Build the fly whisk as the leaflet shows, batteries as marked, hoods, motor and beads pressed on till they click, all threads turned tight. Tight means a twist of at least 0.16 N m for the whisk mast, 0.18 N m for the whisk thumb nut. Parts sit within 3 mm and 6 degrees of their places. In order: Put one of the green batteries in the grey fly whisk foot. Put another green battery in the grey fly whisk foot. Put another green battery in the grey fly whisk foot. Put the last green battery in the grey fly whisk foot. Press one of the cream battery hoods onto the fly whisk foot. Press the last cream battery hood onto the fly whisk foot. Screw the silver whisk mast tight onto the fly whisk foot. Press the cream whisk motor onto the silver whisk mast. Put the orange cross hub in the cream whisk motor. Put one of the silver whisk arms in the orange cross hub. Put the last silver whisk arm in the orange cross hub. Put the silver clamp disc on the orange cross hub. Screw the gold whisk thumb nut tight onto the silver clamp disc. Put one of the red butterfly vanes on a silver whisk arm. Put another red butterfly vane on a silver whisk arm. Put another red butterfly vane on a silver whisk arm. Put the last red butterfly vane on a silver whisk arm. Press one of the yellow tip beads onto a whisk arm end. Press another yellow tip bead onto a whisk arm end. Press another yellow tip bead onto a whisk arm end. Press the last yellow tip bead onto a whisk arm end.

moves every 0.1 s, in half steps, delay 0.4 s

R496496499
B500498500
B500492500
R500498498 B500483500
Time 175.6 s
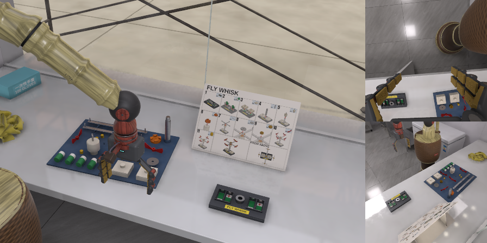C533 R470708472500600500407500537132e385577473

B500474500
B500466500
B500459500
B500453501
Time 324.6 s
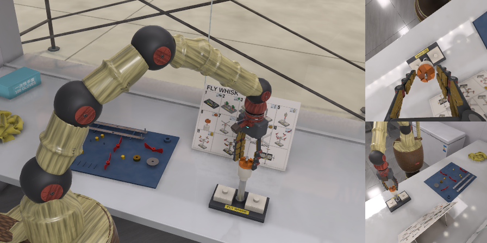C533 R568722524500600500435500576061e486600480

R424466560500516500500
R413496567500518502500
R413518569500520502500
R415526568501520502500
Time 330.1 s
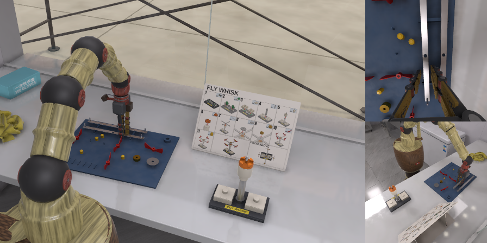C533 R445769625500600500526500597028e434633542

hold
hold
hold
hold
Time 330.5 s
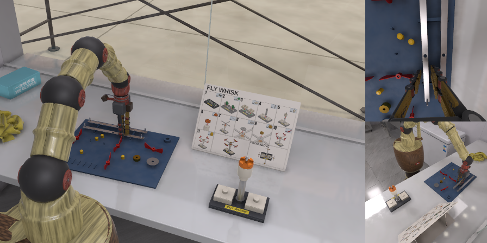C533 R445769626500600500526500597026e433634542

hold
hold
hold
R506472493
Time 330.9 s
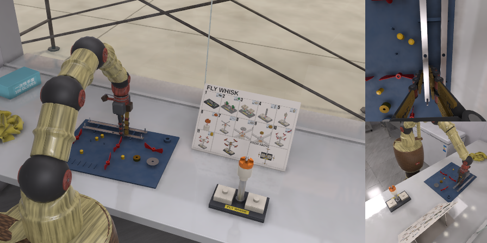C533 R445769626500600500526500597015e433634542

R514448487
R536430470
R560432449500502502500
R577438439
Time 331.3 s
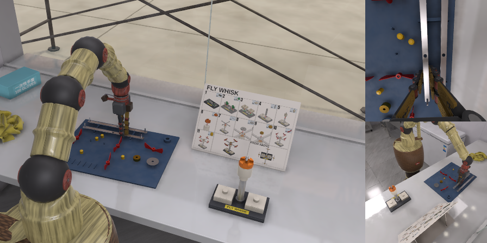C533 R445769625500600500526500597015e433634542

R582448436
R585458432498502500500
R585462432
R585462430
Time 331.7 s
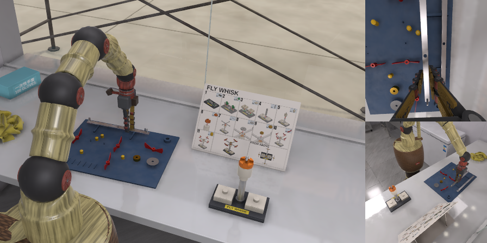C533 R454756618500600501526499596015e437623536

R587462431498502500500
R587462431
R585462430
R585462430
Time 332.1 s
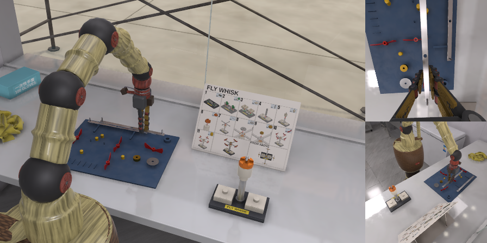C533 R471748605500600501527499596015e445613526

R587464431498502500500
R587464431
R585462432
R585462432
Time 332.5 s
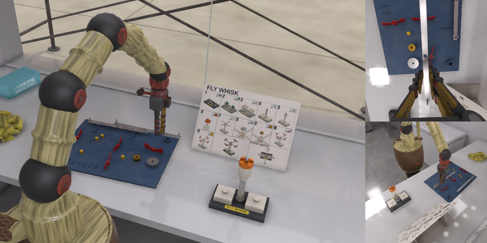C533 R489740591499600501528500596015e453605516

R585462432500502498500
R585462430
R585460432498502500500
R583462432
